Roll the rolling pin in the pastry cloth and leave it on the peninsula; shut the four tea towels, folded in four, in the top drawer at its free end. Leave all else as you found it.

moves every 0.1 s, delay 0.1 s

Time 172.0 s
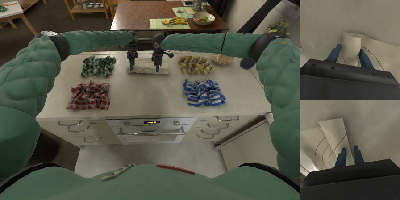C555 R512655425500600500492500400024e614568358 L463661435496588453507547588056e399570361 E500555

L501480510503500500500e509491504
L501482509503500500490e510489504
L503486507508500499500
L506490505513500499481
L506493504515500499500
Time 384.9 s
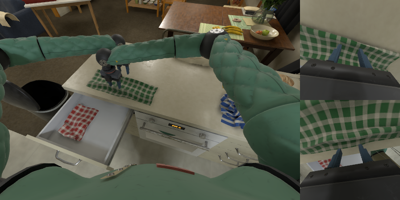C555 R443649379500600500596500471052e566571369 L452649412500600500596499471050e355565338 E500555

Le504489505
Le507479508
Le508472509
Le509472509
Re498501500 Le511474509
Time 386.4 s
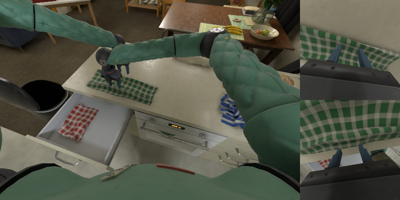C555 R443649379500600500596500471052e566570369 L452649412501600500596499471050e368526346 E500555

Re503535493
Re503542491
Re501540490
Re499542488
Re498540487
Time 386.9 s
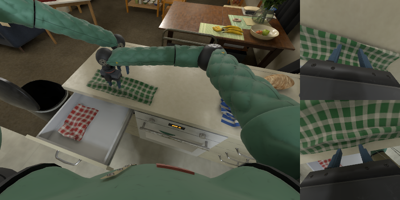C555 R443649379500600500596500471052e567589364 L452649412501600500596499471050e371523347 E500555

Re496538487
Re494538486
Re493537485
Re492535484
Re490534483
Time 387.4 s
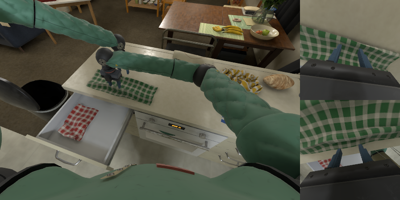C555 R443649379500600500596500471052e566605358 L452649412501600500596499471050e371523347 E500555

Re489534482
Re488533482
Re486532481
Re485529481
Re484528480
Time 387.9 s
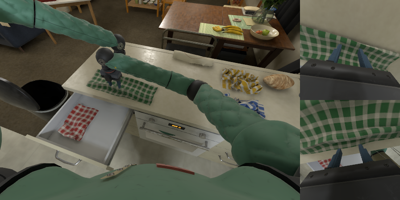C555 R443649379500600500596500471052e561623349 L452649412501600500596499471050e371523347 E500555

Re483527479
Re481526479
Re481524479
Re483520482
R501503501 L500503498
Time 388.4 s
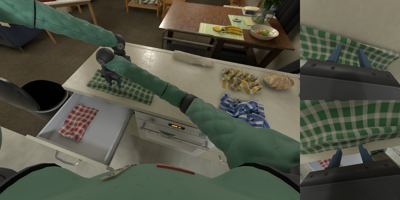C555 R443649379500600500596500471052e551640335 L452649412501600500596499471050e371523347 E500555

R502509503e503496504 L500511497500500501500
R503514506e512487512 L500517496
R504516508e515484515 L501520496
R504516508e512486512 L500519496
R503517507e505497503 L499515496501500500500
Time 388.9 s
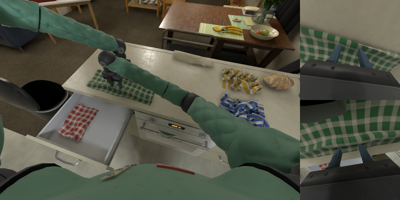C555 R444655382501600500596499471052e555636338 L452656411500600499596500471050e372526348 E500555

R502513504e497506495
R502507501499500501500
R501501500
L502500499
L502501499
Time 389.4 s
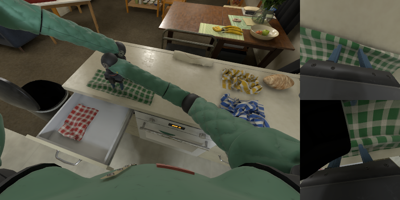C555 R444659385500600499596500471052e556637338 L452658410500600500596500471050e372527349 E500555

hold
hold
R500499498
hold
hold
hold
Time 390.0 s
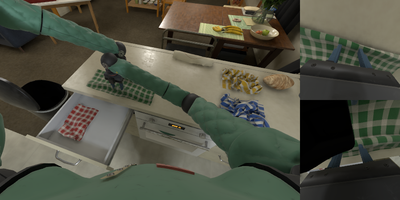C555 R444659384500600499596500471052e556637338 L452658410500600500596500471050e372528349 E500555

hold
R501501497 L501501499
R500502495 L501502499
R500503494 L501502499
R500503494 L501502499
R500503494 L501502499
R500503494 L501502499
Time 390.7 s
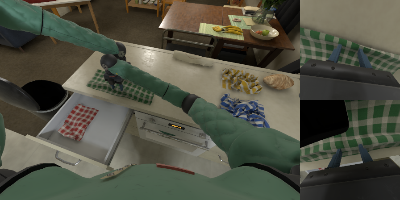C555 R444660383500600500596500471052e556638337 L452659410500600500596500471050e372528349 E500555

R500503494 L501502499
R500502495 L501503499
R499502495
R499502495 L500502498
R500502495 L500502498
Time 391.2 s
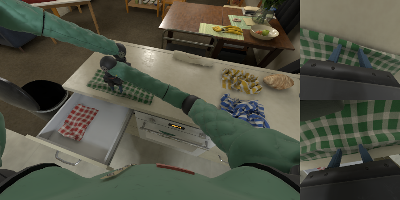C555 R443661380500600499596500471052e556639336 L452660410500600500596500471050e373529349 E500555

R500502495 L501503499
R500503495
R500503495 L501502499
R500502495 L501502499
R499502494 L501503499
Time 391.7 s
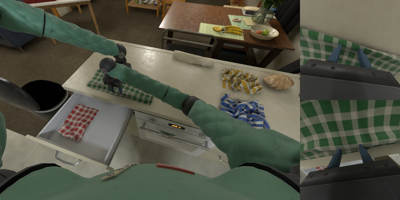C555 R442663378500600499596500471052e556640336 L452661410500600500596500471050e373530349 E500555

R499502494 L501502499
R500503495
L501501499
R501501498
hold
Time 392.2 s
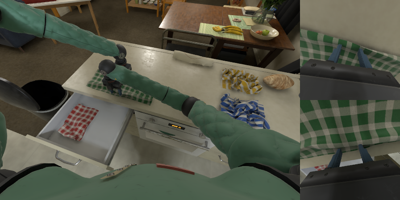C555 R442664376500600500596500471052e556641335 L452662410500600500596500471050e373530350 E500555

hold
hold
Re504489510
Re509478519
Re512471524
Re511471523
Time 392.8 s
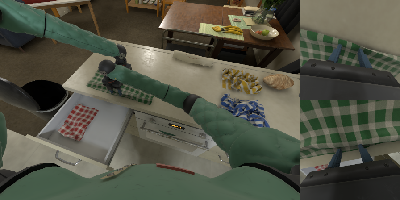C555 R442664376500600500596500471052e558636339 L452663411500600500596500471050e373531350 E500555

Re510469523
Re509468523
Re507467522
Re506466521
Re504465519
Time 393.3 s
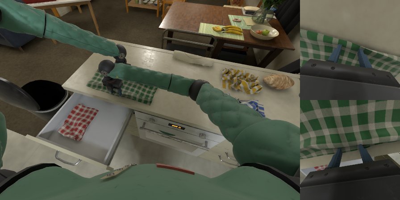C555 R442664376500600500596500471052e564620350 L452663410500600500596500471050e373530350 E500555

R501500499500500500500e503465518
Re501465517
Re500471514
hold
hold
